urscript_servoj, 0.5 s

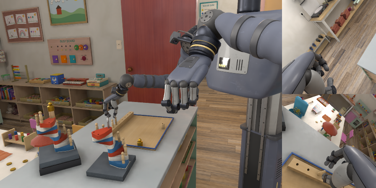R joints -29 40 33 112 21 -75 50, 339 -585 113, 0 0 -100, 55 -84 0, 20, tips 15 29 124, 23 64 125, 6 64 125, -10 40 66, -21 39 60. L joints 84 38 -73 131 58 -108 92, 452 114 354, 0 0 -100, -98 -18 0, 9, tips 18 -30 106, 18 -64 107, 7 -44 74, -10 -40 66, -22 -39 59. Torso joints 795. Base. Camera 782 494 541, -49 -83 -26, -85 52 -5
servoj([-0.5027, 0.7058, 0.5707, 1.9512, 0.3598, -1.3009, 0.8745]) # right
rq_move(203) # right
set_thumb([0.015, 0.029, 0.124]) # right
set_index([0.023, 0.064, 0.125]) # right
set_middle([0.006, 0.064, 0.125]) # right
set_ring([-0.010, 0.040, 0.066]) # right
set_little([-0.021, 0.039, 0.060]) # right
servoj([1.4729, 0.6624, -1.2672, 2.2796, 1.0048, -1.8917, 1.6129]) # left
rq_move(231) # left
set_thumb([0.018, -0.030, 0.106]) # left
set_index([0.018, -0.064, 0.107]) # left
set_middle([0.007, -0.044, 0.074]) # left
set_ring([-0.010, -0.040, 0.066]) # left
set_little([-0.022, -0.039, 0.059]) # left
set_torso([0.795])
set_base([0.000, 0.000, 0.0000])

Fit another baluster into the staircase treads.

servoj([-0.5091, 0.6905, 0.5734, 1.9227, 0.3496, -1.2703, 0.8720]) # right
rq_move(202) # right
set_thumb([0.015, 0.030, 0.124]) # right
set_index([0.023, 0.065, 0.125]) # right
set_ring([-0.010, 0.040, 0.065]) # right
rq_move(230) # left
set_thumb([0.018, -0.029, 0.106]) # left
set_little([-0.021, -0.040, 0.059]) # left
set_base([0.000, 0.000, 0.0005])
